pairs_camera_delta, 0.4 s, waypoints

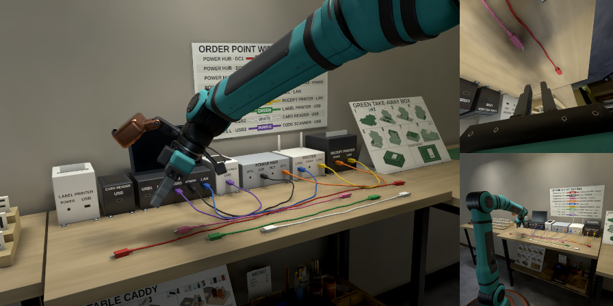R -160 103 771, -53 85 8, 16 19 -97, 18. Camera 330, -5 -98 -19

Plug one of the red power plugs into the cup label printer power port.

position x=-50 y=+34 z=-64 rotation rx=-1.6 ry=-20.6 rz=-4.0
